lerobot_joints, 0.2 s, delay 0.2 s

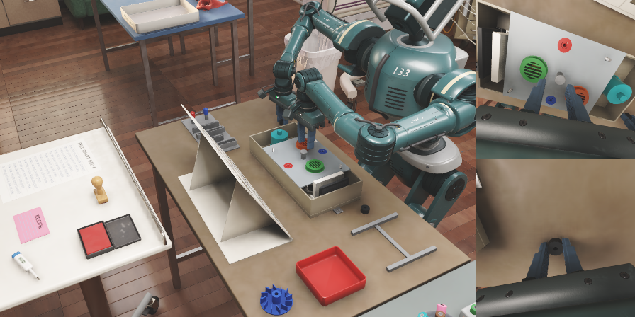R joints 75 99 -99 138 -107 72 -146, 249 -365 14, 0 0 -100, 14 -99 0, 24. L joints 89 8 -82 102 -89 98 -81, 357 -45 144, -1 1 -100, 8 -100 -1, 34. Torso joints 390. Base. Camera 1068 1013 1008, -34 -74 -59, -90 44 -4
{"right_j1.pos": 75.3, "right_j2.pos": 98.6, "right_j3.pos": -99.4, "right_j4.pos": 137.6, "right_j5.pos": -106.8, "right_j6.pos": 72.2, "right_j7.pos": -146.4, "right_grip.pos": 22, "left_j1.pos": 89.0, "left_j2.pos": 7.8, "left_j3.pos": -82.2, "left_j4.pos": 101.9, "left_j5.pos": -88.9, "left_j6.pos": 97.9, "left_j7.pos": -81.1, "left_grip.pos": 31, "t1.pos": 389.6, "forward.pos": 0.0, "left.pos": 0.0, "turn_left.pos": 0.0}

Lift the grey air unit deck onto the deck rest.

{"right_j1.pos": 75.1, "right_j2.pos": 98.3, "right_j3.pos": -99.7, "right_j4.pos": 137.4, "right_j5.pos": -107.3, "right_j6.pos": 71.9, "right_j7.pos": -146.2, "right_grip.pos": 0, "left_j1.pos": 89.2, "left_j2.pos": 6.3, "left_j3.pos": -82.3, "left_j4.pos": 100.8, "left_j5.pos": -89.5, "left_j6.pos": 97.7, "left_j7.pos": -85.8, "left_grip.pos": 31, "t1.pos": 389.3, "forward.pos": 0.0, "left.pos": 0.0, "turn_left.pos": 0.0}
